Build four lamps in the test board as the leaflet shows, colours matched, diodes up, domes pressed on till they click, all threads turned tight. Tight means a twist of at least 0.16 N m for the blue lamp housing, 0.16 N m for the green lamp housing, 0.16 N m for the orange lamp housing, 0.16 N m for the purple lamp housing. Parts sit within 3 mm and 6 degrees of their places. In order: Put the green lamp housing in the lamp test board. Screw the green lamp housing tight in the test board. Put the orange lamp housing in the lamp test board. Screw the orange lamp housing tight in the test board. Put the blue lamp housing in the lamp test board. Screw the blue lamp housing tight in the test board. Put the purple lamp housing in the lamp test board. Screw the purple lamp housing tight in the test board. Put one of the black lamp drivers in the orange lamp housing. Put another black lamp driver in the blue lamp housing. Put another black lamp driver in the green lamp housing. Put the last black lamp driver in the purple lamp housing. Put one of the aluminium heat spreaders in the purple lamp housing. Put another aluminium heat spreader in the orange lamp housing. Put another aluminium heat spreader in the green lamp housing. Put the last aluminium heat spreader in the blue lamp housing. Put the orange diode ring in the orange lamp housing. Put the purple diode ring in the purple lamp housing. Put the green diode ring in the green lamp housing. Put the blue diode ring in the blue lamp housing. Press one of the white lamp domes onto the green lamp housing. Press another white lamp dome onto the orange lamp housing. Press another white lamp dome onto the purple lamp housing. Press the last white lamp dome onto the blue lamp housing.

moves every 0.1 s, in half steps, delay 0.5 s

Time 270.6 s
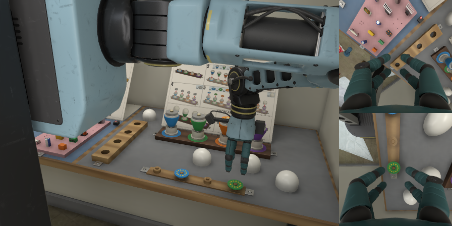C522 R546601403500600500533500594041t519471630i519528631m481529631r481471631e564514335 L436568466500600500591500542019t519518631i519482631m481482631r481518631e360512460

hold
hold
hold
R498512498
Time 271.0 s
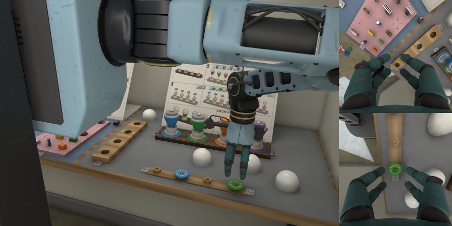C522 R546601402500600500533500594041t519471630i519528631m481529631r481471631e563514335 L436568466500600500591500542019t519518631i519482631m481482631r481518631e360512460

R500528496502500500500
R500544496
R500550496
R500548498
R498542498
R498526500
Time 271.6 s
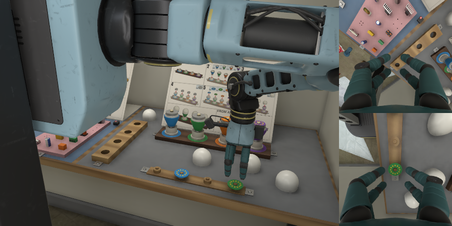C522 R546602402500600500533500594041t519471630i519528631m481529631r481471631e564515336 L436568466500600500591500542019t519518631i519482631m481482631r481518631e360512460

R498512498
hold
Rt500505500i500495500m500494500r500505500
Rt500511500i500489500m500488500r500511500
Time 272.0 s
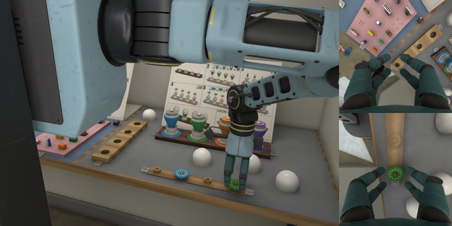C522 R546611402500600500533500594041t519471630i519528631m481529631r481471631e565516340 L436568466500600500591500542019t519518631i519482631m481482631r481518631e360512460

Ri500489500m500488500r500511500
Rt500501500i500498500m500497499r500502500
Rt500503499i500494498m500494498r500506498
hold
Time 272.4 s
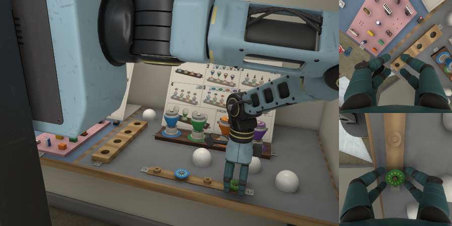C522 R546613402500600500533500594041t519471630i519528631m481529631r481471631e565516340 L436568466500600500591500542019t519518631i519482631m481482631r481518631e360512460

Ri500495499r500506499
Rt500502500i500497500r500504500
hold
hold
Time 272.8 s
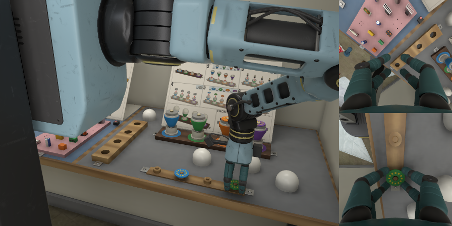C522 R546613402500600500533500594025t519479631i519521631m481520631r481479631e565516340 L436568466500600500591500542019t519518631i519482631m481482631r481518631e360512460

Rr500504499
hold
R498498500
R498490500i500496498
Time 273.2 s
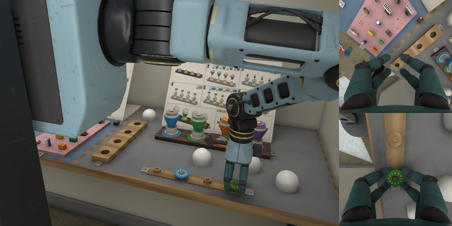C522 R546613402500600500533500594023t519480631i519519631m481519630r481481631e565516340 L436568466500600500591500542019t519518631i519482631m481482631r481518631e360512460

R498478502
R494464515i500496499r500505498
R490452535t500503499
R481446564
R474444592
R468446611i500495499m500495499
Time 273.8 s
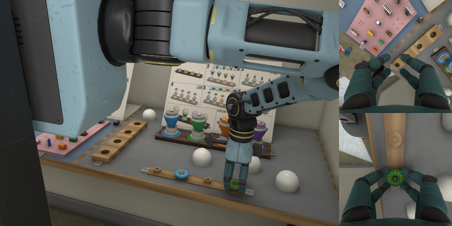C522 R546612402500600500533500594022t519480631i519519630m481519630r481481631e565516340 L436568466500600500591500542019t519518631i519482631m481482631r481518631e360512460

R465448617
R465448617
R465448617e492490612
R465446617e481488615
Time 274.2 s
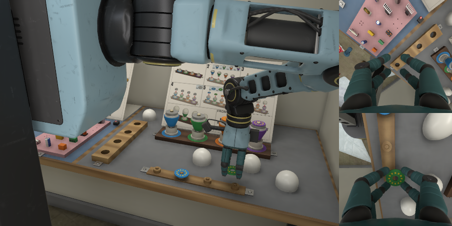C522 R544603412500600500533500594022t519481630i519519631m481519630r481481630e566516346 L436568466500600500591500542019t519518631i519482631m481482631r481518631e360512460

R465446617e473486614
R465446617e466484611
R467450617
R467456619
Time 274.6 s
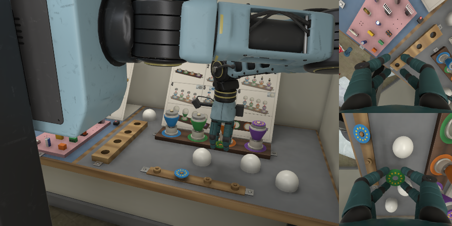C522 R538594432500600500533500594022t519481630i519519631m481518631r481481630e566516365 L436568466500600500591500542019t519518631i519482631m481482631r481518631e360513460

R467470613
R474500588
R482526554
R493530523
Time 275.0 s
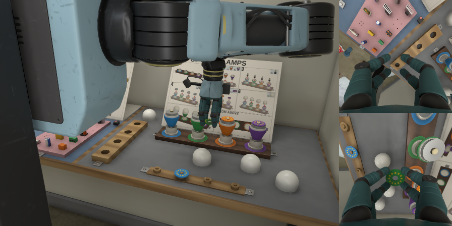C522 R532585453500600499533501594022t519481630i519519631m481518631r481481630e561513385 L436568466500600500591500542019t519518631i519482631m481482631r481518631e360512460

R499518506
hold
R500502496
hold
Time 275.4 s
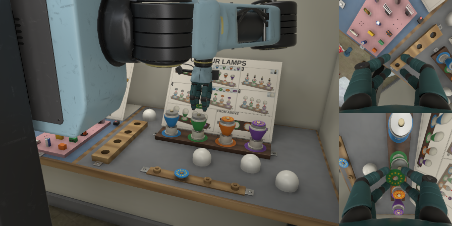C522 R527584470500600499533501594022t519481630i519519631m481518631r481481630e553514399 L436568467500600500591500542019t519518631i519482631m481482631r481518631e360512460

hold
hold
hold
hold
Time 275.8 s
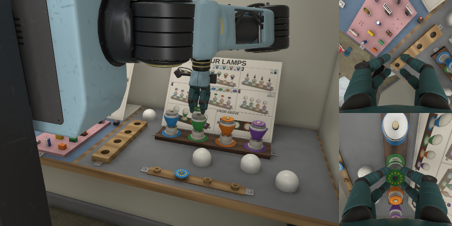C522 R527586471500600500533500594022t519481630i519519631m481518631r481481630e552515400 L436568466500600500591500542019t519518631i519482631m481482631r481518631e360512460

hold
R502508498
R502518498
R502524496
R502524496
R500516498
R500508498
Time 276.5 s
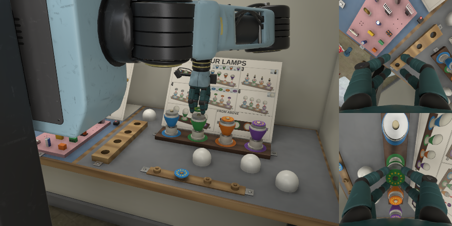C522 R528587471500600500533500594022t519481630i519519631m481518631r481481630e552515400 L436568466500600500591500542019t519518631i519482631m481482631r481518631e360512460

hold
hold
Rt500502500i500496499m500496499r500504499
Rt500501500i500499500m500499500r500501500
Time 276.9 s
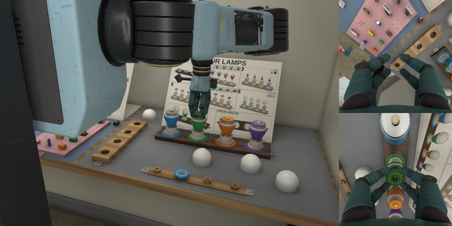C522 R528591471500600500533500594022t519481630i519519631m481518631r481481630e552517400 L436568466500600500591500542019t519518631i519482631m481482631r481518631e360512460

Rt500499500i500501500m500501500r500499500
Rt500497500i500503500m500503500r500497500
Rt500495500i500505500m500505500r500495500
Rt500493500i500508500m500508500r500493500
Ri500507500m500506500r500495500
Ri500504500
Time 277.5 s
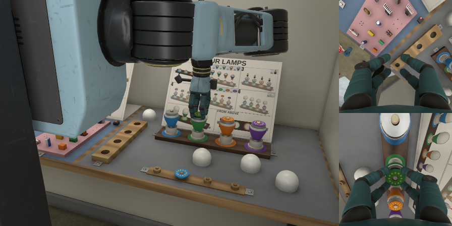C522 R528591471500600500533500594022t519480631i519519631m481519631r481480631e552517400 L436568466500600500591500542019t519518631i519482631m481482631r481518631e360513460

Ri500501500
hold
hold
R499474494
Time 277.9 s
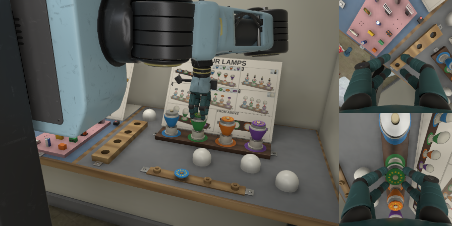C522 R528591471500600500533500594034t519475631i519525631m481525631r481475631e552517400 L436568466500600500591500542019t519518631i519482631m481482631r481518631e360513460

R494454483t499498500i500502500m500502500r500498500
R483452450
R474470413
R466492386
R462510375
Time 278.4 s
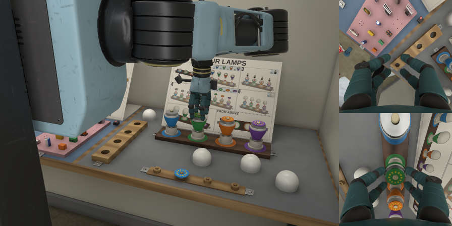C522 R528590471500600500533500594039t519472631i519527631m481527631r481473631e552516400 L436568466500600500591500542019t519518631i519482631m481482631r481518631e360513460

R460520371
R458524371e527504435
R458524371e523502436
R458526371
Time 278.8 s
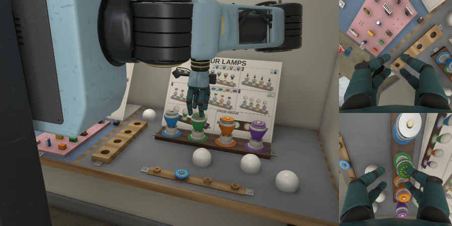C522 R524584456501600501533498594042t518471631i519529631m481529631r481472631e558513391 L436568466500600500591500542019t519518631i519482631m481482631r481518631e360513460

R460536375
R465546383
R474556413
R484558448
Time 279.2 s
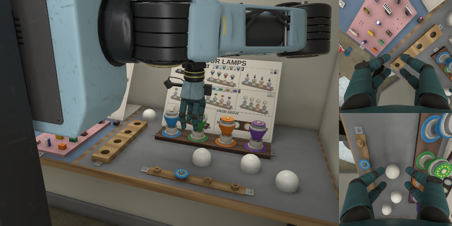C522 R518588437501600502533498594042t518471631i519529631m481529631r481472631e564514378 L436568466500600500591500542019t519518631i519482631m481482631r481518631e360512460

R491542477
hold
hold
R498500496
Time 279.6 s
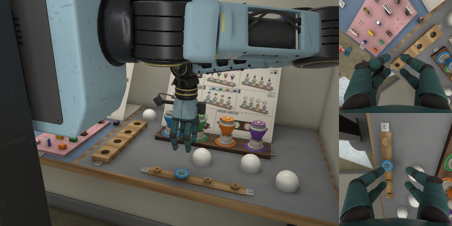C522 R512595418500600501533499594042t518471631i519529631m481529631r481472631e566517369 L436568466500600500591500542019t519518631i519482631m481482631r481518631e360512460

hold
hold
hold
hold
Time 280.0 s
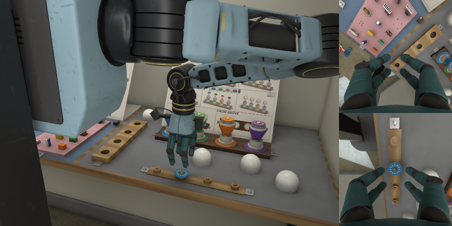C522 R511601415500600500533500594042t518471631i519529631m481529631r481472631e566519369 L436568467500600500591500542019t519518631i519482631m481482631r481518631e360512460

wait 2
R498514500
R500530500
R500544498498500500500
R500550498
R498548498
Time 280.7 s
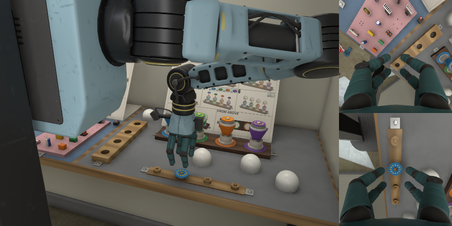C522 R511601415500600500533500594042t518471631i519529631m481529631r481472631e566519369 L436568466500600500591500542019t519518631i519482631m481482631r481518631e360512460

R498542498
R498526498
hold
hold
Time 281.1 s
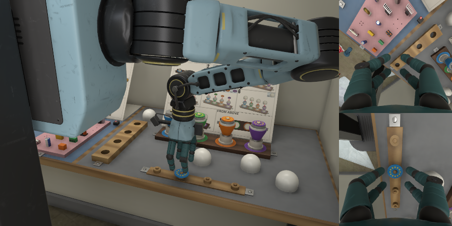C522 R511607415500600499533501594042t518471631i519529631m481529631r481472631e565522371 L436568466500600500591500542019t519518631i519482631m481482631r481518631e360512460

R500500498t500505500i500494500m500494500r500505500
Rt500511500i500488500m500488500r500511500
Rr500511500
Rt501500500i500498500m500498500r500502500
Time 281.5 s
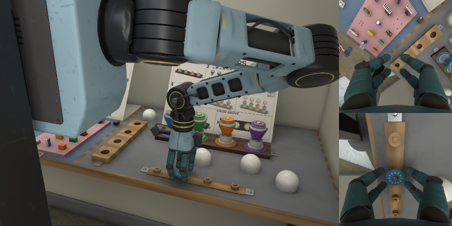C522 R511613415500600499533501594042t518471631i519529631m481529631r481472631e564524372 L436568466500600500591500542019t519518631i519482631m481482631r481518631e360512460

Rt500503499i500494498m500494498r500506498
hold
Rt500505499i500494498m500494498r500507498
Rt500502500i500496499m500496499r500504499
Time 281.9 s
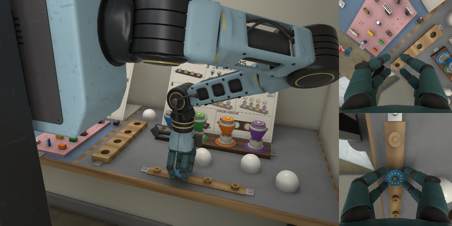C522 R511613415500600499533501594026t518479631i519521631m481520631r481479631e564524372 L436568466500600500591500542019t519518631i519482631m481482631r481518631e360512460

Rr500504499
hold
hold
R498490498t500502499r500505499
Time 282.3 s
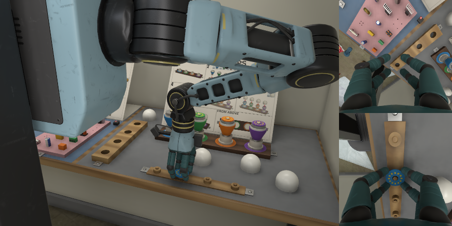C522 R511613415500600499533501594023t518480630i519519630m481518630r481481630e564524372 L436568466500600500591500542019t519518631i519482631m481482631r481518631e360512460

R498480500t500503499i500495499
R497466512m500496499
R495456528e500480516
R494448558e494476540
R491446583
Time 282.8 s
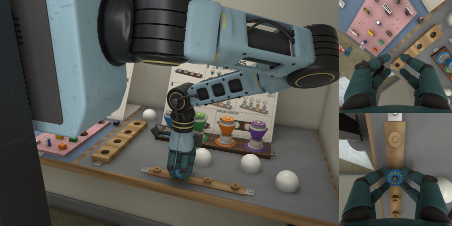C522 R511613415500600499533501594023t519480631i519519630m481518630r481481630e564524372 L436568466500600500591500542019t519518631i519482631m481482631r481518631e360512460

R488446603
R488446611
R487446613
R486446611
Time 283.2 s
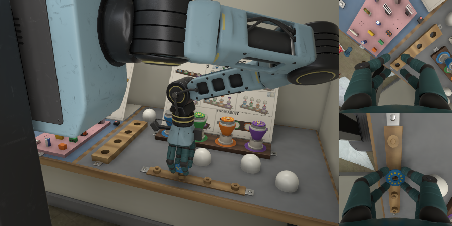C522 R510607418500600500533500594022t519480630i519519630m481518630r481481630e564521374 L436568466500600500591500542019t519518631i519482631m481482631r481518631e360512460

R486448611
R486448611
R487448613
R487448613
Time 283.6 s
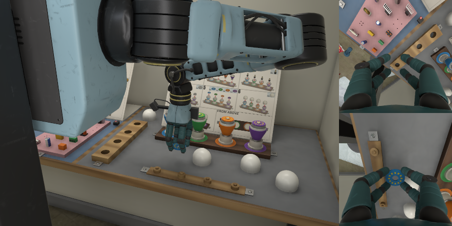C522 R509598436500600499533501594022t519480630i519519631m481518630r481481630e560518387 L436568467500600500591500542019t519518631i519482631m481482631r481518631e360512460

R487458613
R488472607504502500500
R491502581
R496526550
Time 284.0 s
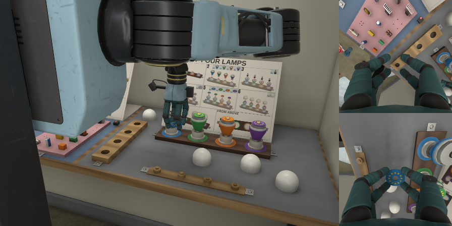C522 R507589455500600498533501594022t519480630i519519630m481518630r481481630e552516400 L436568466500600500591500542019t519518631i519482631m481482631r481518631e360512460

R500528520
R502518504
hold
hold
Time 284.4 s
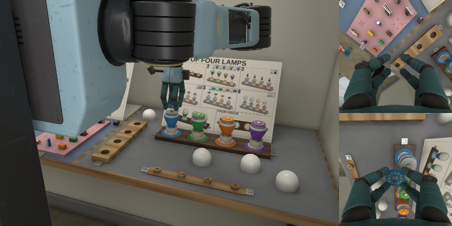C522 R504582475499600498534502594022t519480630i519519630m481518630r481481630e541515411 L436568467500600500591500542019t519518631i519482631m481482631r481518631e360512460

hold
R502508498
R502518496
R502524496
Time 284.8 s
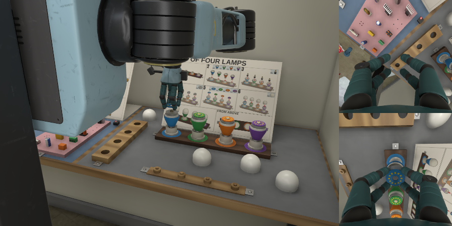C522 R504586480499600499534501594022t519480630i519519630m481518630r481481630e538517412 L436568466500600500591500542019t519518631i519482631m481482631r481518631e360512460

R502524496
R500516496
hold
hold
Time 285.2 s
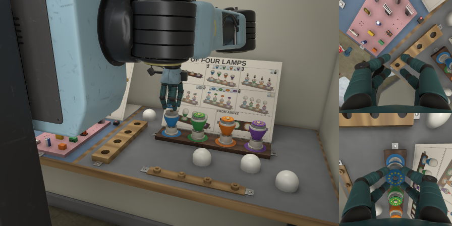C522 R504587480500600500534500594022t519480630i519519630m481518630r481481630e538518412 L436568467500600500591500542019t519518631i519482631m481482631r481518631e360512460

hold
Rt500501500i500498500m500498500r500503500
Rt500499500i500499500m500499500r500499500
Rt500498500i500502500m500502500r500498500
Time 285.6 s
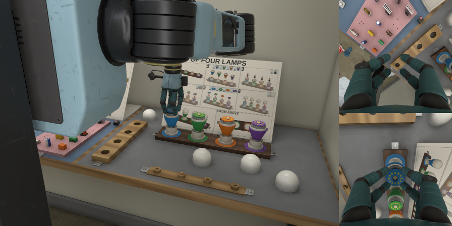C522 R504591480500600500534500594022t519480630i519519630m481518630r481481630e538519412 L436568466500600500591500542019t519518631i519482631m481482631r481518631e360512460

Rt500496500i500504500m500504500r500496500
Rt500495500i500505500m500505500r500496500
Rr500496500
Rt500499500i500503500m500503500
Rt500499500i500503500m500503500r500498500
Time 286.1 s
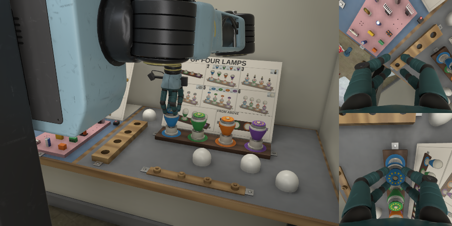C522 R504591480500600500534500594024t519479630i519519631m481519631r481480631e538519412 L436568466500600500591500542019t519518631i519482631m481482631r481518631e360512460

Rm500503500r500498500
Ri500502500r500498500
hold
Rt500499500
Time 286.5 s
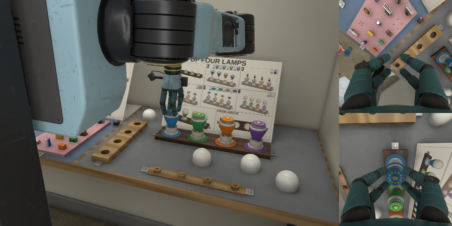C522 R504591480500600500534500594033t519474630i519524631m481524631r481476631e538519412 L436568467500600500591500542019t519518631i519482631m481482631r481518631e360512460

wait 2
R500478498
R503456494
R513440475
R528442449t500493500i500507500m500507500r500493500e548462465
R543466422t500487500i500513500m500514500r500487500e565472445
R553496403
